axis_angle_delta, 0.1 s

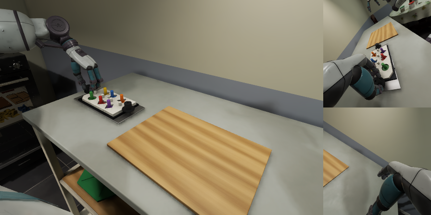R 384 -623 231, 1 0 -100, 94 -34 0, 119, tips 21 -14 152, 30 130 154, 6 130 155. L 753 225 45, 0 0 -100, 4 100 0, 20, tips 25 -38 152, 34 -82 154, 9 -77 153. Camera 175 -281 362, 83 24 -51, 29 -96 3

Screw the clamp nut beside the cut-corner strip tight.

right position: -0.1 0.0 0.0; thumb: 0.0 0.0 0.0; index: 0.0 0.0 0.0; middle: 0.0 0.0 0.0
left position: -0.1 0.0 0.5; rotation: 0.57 -0.01 -0.82 0.7; gripper: 3.4; thumb: -0.4 0.8 0.1; index: 0.0 -0.2 0.0; middle: 0.1 -0.9 0.2
